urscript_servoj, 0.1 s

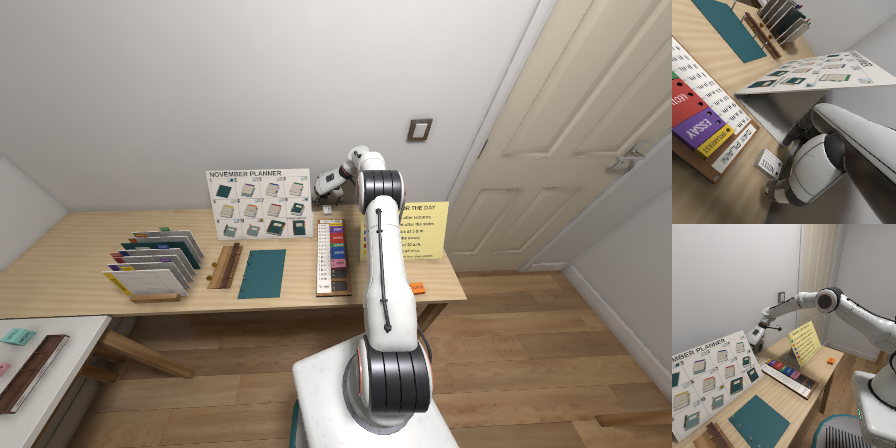R joints 21 58 58 -115 -76 80, 793 -133 59, 22 -6 -97, 24 97 0, 47, tips 21 19 177, 21 113 178, 9 61 105, -14 58 92, -31 56 82. Torso joints 475. Base. Camera 17 126 782, 64 -25 -73, -37 -93 0
servoj([0.3659, 1.0106, 1.0042, -2.0101, -1.3215, 1.4018])
rq_move(167)
set_thumb([0.021, 0.019, 0.177])
set_index([0.021, 0.113, 0.178])
set_middle([0.009, 0.061, 0.105])
set_ring([-0.014, 0.058, 0.092])
set_little([-0.031, 0.056, 0.082])
set_torso([0.475])
set_base([0.000, 0.000, 0.0000])

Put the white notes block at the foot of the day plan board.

servoj([0.3644, 1.0166, 1.0093, -2.0082, -1.2932, 1.3705])
rq_move(168)
set_ring([-0.014, 0.057, 0.094])
set_little([-0.030, 0.057, 0.083])
set_base([0.000, 0.000, -0.0001])
